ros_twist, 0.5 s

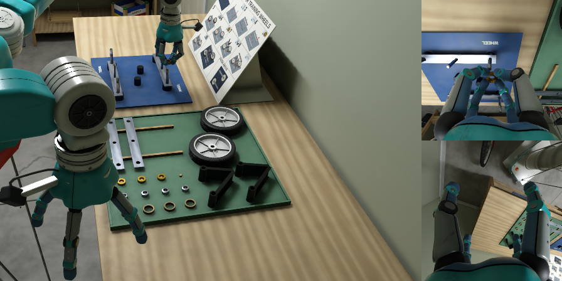R 460 -210 1175, -1 0 -100, -7 100 0, 126, tips 0 -73 123, 72 0 123, 0 72 123, -72 0 123. L 344 659 969, 0 1 -100, 95 -31 -1, 16, tips 0 14 122, 13 0 123, 0 -16 123, -16 0 123. Base. Camera 666 -617 1677, -10 79 -61, 98 19 9

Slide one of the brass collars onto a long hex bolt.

right_twist: {linear: {x: 0.000, y: 0.000, z: 0.000}, angular: {x: 0.00, y: 0.00, z: 0.00}}
right_gripper: {position: 0.126}
right_thumb: {thumb_x: 0.000, thumb_y: 0.000, thumb_z: 0.000}
right_index: {index_x: 0.000, index_y: 0.000, index_z: 0.000}
right_middle: {middle_x: 0.000, middle_y: 0.000, middle_z: 0.000}
right_ring: {ring_x: 0.000, ring_y: 0.000, ring_z: 0.000}
left_twist: {linear: {x: -0.003, y: 0.010, z: -0.021}, angular: {x: 0.00, y: 0.00, z: 0.00}}
left_gripper: {position: 0.001}
left_thumb: {thumb_x: 0.000, thumb_y: 0.000, thumb_z: 0.000}
left_index: {index_x: 0.000, index_y: 0.000, index_z: 0.000}
left_middle: {middle_x: 0.000, middle_y: 0.000, middle_z: 0.000}
left_ring: {ring_x: 0.000, ring_y: 0.000, ring_z: 0.000}
cmd_vel: {linear: {x: 0.000, y: 0.000}, angular: {z: 0.000}}
